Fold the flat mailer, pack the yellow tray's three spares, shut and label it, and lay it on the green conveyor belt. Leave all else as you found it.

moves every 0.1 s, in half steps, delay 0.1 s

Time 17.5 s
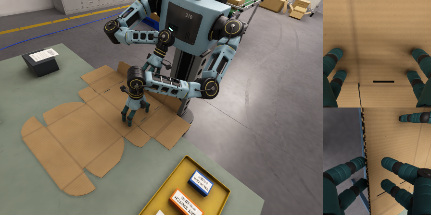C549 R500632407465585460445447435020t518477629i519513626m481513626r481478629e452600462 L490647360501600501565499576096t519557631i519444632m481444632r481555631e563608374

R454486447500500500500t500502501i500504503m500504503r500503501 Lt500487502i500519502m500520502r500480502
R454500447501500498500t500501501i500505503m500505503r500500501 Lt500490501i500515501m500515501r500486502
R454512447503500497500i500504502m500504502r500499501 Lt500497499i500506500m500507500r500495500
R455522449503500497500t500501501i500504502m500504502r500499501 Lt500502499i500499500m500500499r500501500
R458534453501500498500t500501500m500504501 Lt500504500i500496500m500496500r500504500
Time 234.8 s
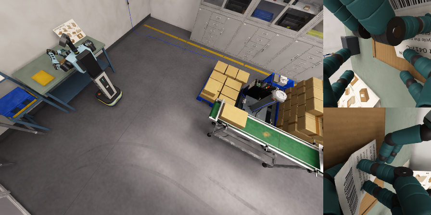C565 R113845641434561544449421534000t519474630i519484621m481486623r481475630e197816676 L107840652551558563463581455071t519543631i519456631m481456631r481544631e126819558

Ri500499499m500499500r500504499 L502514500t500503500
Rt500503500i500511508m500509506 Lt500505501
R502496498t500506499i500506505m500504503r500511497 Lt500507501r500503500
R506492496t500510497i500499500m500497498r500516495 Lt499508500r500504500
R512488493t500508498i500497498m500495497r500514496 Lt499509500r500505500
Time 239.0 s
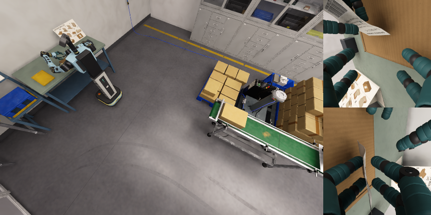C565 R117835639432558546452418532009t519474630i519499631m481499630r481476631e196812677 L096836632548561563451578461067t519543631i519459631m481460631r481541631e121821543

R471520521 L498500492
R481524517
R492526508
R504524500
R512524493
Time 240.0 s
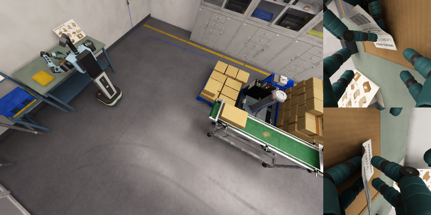C565 R114844641431556546453417532009t519474630i519499631m481499630r481476631e197816676 L098836634548561563451578461072t519544631i519456631m481456631r481544631e121821543

R504502500 L545504564
L545504562
L543508558
L539510552
L528516539
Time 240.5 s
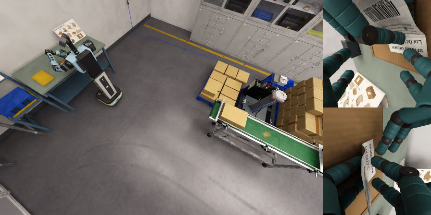C565 R114844641431556546453417532009t519474630i519499631m481499630r481476631e198816676 L106838647548561563451578461072t519544631i519456631m481456631r481544631e124821551

L519522523
L511526511
L506528504
L504520502
Ri500499499m500499500r500502499
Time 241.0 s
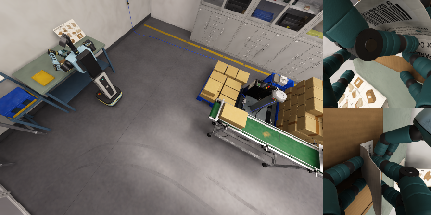C565 R114845641431556546453417532010t519474631i519499631m481499630r481475631e198816676 L109842651548561563451578461068t519540631i519456631m481456631r481544631e126822555

Rt500503500i500497498m500497499r500505499 Lt499505500
Rt500505499i500494497m500494497r500508498 Lt499507500
R502496498t500506499i500494497m500494497r500509498 Lt499508500
Rt500504499i500497498m500497498r500507498 Lt499510500
Rt500501500i500501501m500501501r500504499 L504506500502502502500t499511500
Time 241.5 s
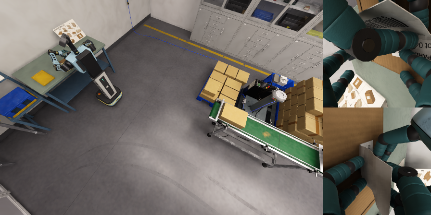C565 R114845641431556546453417531004t519475631i519495628m481495629r481476631e198816676 L109843651548562562451578461066t519538631i519456631m481456631r481544631e126822555

R502496500500500502500i500503501m500502501r500503499 L506508500502504506500t500512500
Ri500503502m500503501r500502499 L508510500503506510500t500513500
Rt500501500 L508512500503506512500t500514500
Rt500501500i500502501 L508512498503506510500t500515499
R502498498r500502500 Lt500516499
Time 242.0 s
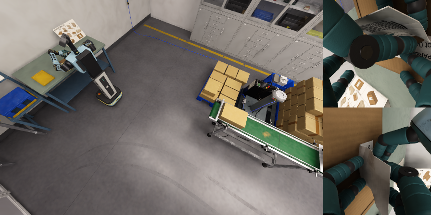C565 R114844641431556546454417531007t519474631i519497630m481498630r481474631e198816676 L110843651547564561446575463066t518539631i519456631m481456631r481544631e126822555

R504498498t500501500 L504512500t500517499
R508498496m500501501 Lt500518499
R510498494 Lt500519498
R512498491t500501499i500501500 Lt500520498
R515498489 Lt500521498
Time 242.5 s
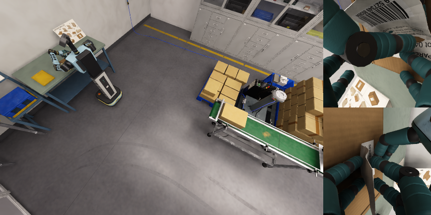C565 R115844640431556546454417531009t519473632i519498630m481499631r481474632e198817676 L110843651547564561444575464067t518539631i519456631m481456631r481544631e126822555

R521498485 Lt500522498
R525496483t500503499i500499500m500499499r500505498e498498500 Lt500523497
R529494479t500505499i500496499m500496498r500508498 Lt500524497
R531492478i500496498m500495498r500509497 Lt499525497
R531494478m500497498r500507498 Lt499524497
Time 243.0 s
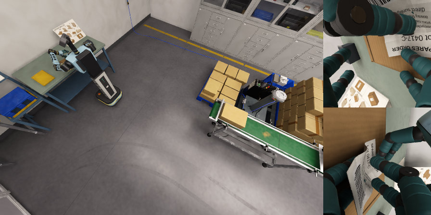C565 R119845638431555546455417531007t519474631i519497630m481498630r481475632e198817676 L111842651547565560444575463069t519541631i519456631m481456631r481544631e126822555

R525496483i500500499m500499500r500504499 Lt499524497
Ri500501501m500501501 Lt500524496
R506500498500500498500i500502501m500502501r500499500
Rt500499500i500502501m500502501
Ri500502501
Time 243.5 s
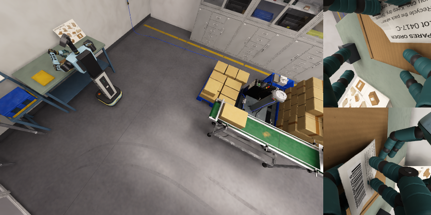C565 R123844635431556546454417531004t519477631i519497629m481497630r481479631e198818676 L111842651546565561444574464071t518544631i519456631m481456631r481544631e126822555

Rr500499500 Lt500523496
Rm500502500r500499500
hold
R498502502
hold
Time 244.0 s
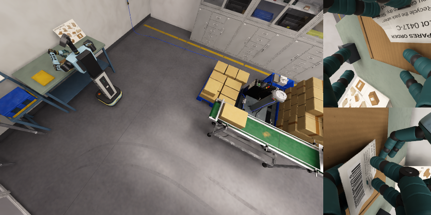C565 R123844635431556546454417531007t519476631i519498630m481499630r481478631e198818676 L111842651546565560444574463071t519544631i519456631m481456631r481544631e126822555

hold
hold
Ri500501500 L496492494t500524496
Ri500507501m500506501 L491470484500498498500
Rt500501501i500516502m500516502 L476464451498494494500
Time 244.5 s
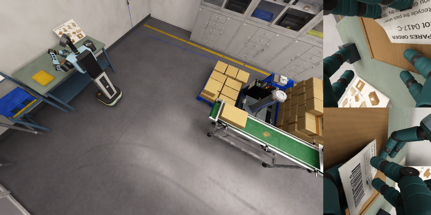C565 R122844636431556546454417531007t519476631i519499630m481499630r481478631e198818676 L111841651547565560444574463076t518548631i519456631m481456631r481544631e126822555

Rt500502501i500522501m500521501 L462472416494488492500t500514496e477502435
Rt500503500i500518500m500518500 L452482388489486489500t500502499
R502498496498500498500 L450490378487484489500t500485503
R494498504489502483500r500500501 L450496376487484487500t500480504
R487496513476504465500 L450502376487484489500t500482503
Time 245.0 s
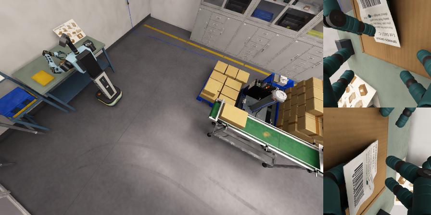C565 R122844635431557545453418532026t519478631i519520631m481521631r481478631e198817676 L102837633545566561453575454086t518558629i519456631m481456631r481544631e122822543

R481494517468504454500 L452510376488486491500
R481494515463502448500r500501500 L458518374490488495500t500496500
R483496513463500448500e475478487 L464526374494490498500
R485498511461500448500 L468530373496492500500
R485500511461500448500 L468534375496494502500
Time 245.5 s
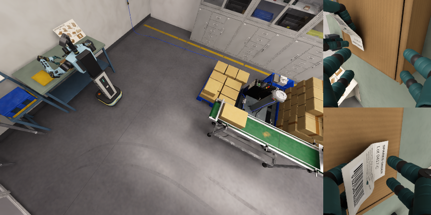C565 R118844638457585530430448549027t519479631i519522631m481522631r481478631e195815674 L092840607542567561462574445072t518544631i519456631m481456631r481544631e122825524

R487500511461500448500t500500501 L470532383496494502500
R489502511461500448500 L480522417
R490504508461500448500 L490512454
R492506508461500448500
R492506508464498452500 L502500498498500500500
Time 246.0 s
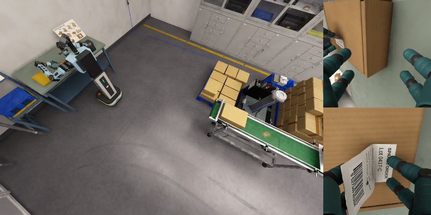C565 R116845640495600504418494557027t519478632i519522631m481522631r481478631e188811668 L087845588539569562463573442072t518544631i519456631m481456631r481544631e125826510

R496504506474500465500
Rt499499499
Rr500500499
L504498500
Rr500499500
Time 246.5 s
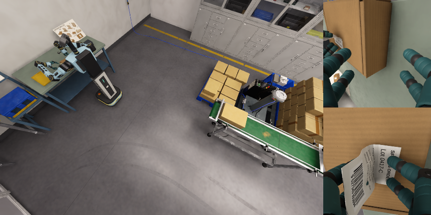C565 R115846640515598490419518556028t518478631i519522631m481522631r481479631e182806660 L087845588539569561463572442072t518544631i519456631m481456631r481544631e125826510

Rr500499500
Rt501500500
R504500500
R508498500 L504498502
hold
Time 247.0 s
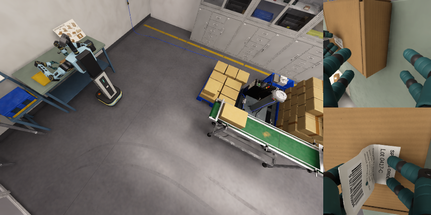C565 R115846640514598490419517556028t519478631i519522631m481522631r481478631e182806660 L087845588539569561463572442072t518544631i519456631m481456631r481544631e125826510

hold
hold
hold
R510506497t500501501r500500501
R516514495498500498500e502502508
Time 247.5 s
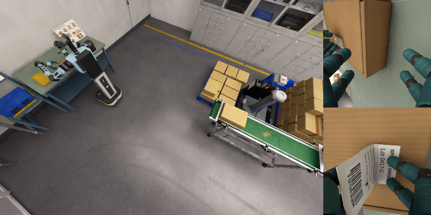C565 R116846640514598490419517556028t519478631i519522631m481522631r481478631e182806661 L087845588539569561463572442072t518544631i519456631m481456631r481544631e125826510

R516518495498498496500e504502506
R512520499496500494500e502496504
R508524502r500501500
R504524504t500501499
R502516502500500500500
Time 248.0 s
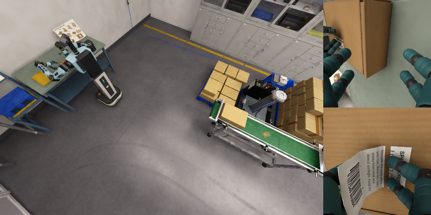C565 R118849639517598488420521556028t519477632i519521631m481521631r481477632e183807662 L087845588539569561463572442072t518544631i519456631m481456631r481544631e125826510

Rr500502499
Ri500502501r500503499
Rt499502500m500502502
Ri500501501m500502501
Rt500504499i500496499m500496500r500508498
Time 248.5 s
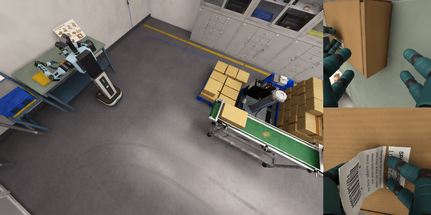C565 R118849639516598489420520556027t519477631i519520630m481520630r481476631e183807662 L087845588539569561463572442072t518544631i519456631m481456631r481544631e125826510

R504516500t500508498i500491498m500491498r500512497
R504520500i500490498r500512497
R502520502i500494499m500494499
Rt500504500i500500501m500501501r500507499
Rt500502500r500505500
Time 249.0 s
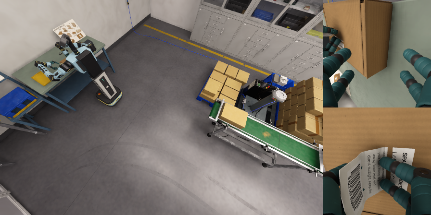C565 R118850639516598488420520556014t518481630i519511628m481512628r481481630e183807662 L087845588539569561463572442072t518544631i519456631m481456631r481544631e125826510

Rt500501500i500504502m500505502r500503500
R500514504i500506502m500506502r500502500
Rt500501500m500507503r500502500
Rt500490500i500500501m500500501r500491500
Rt500477502i500500501m500500501r500486502
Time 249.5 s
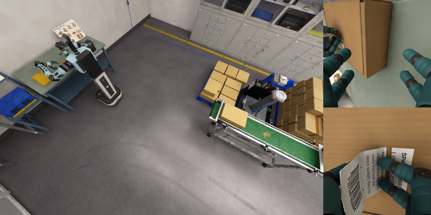C565 R118851639516598488420520556014t518480630i519510627m481511627r481480630e183807662 L087845588539569561463572442072t518544631i519456631m481456631r481544631e125826510

Rt500474502i500501501m500501501r500485502
Rt500473500i500505502m500505502r500485501
Rt500473498i500509504m500509504r500485500
Rt500478497m500509504r500485500
Rt500489499
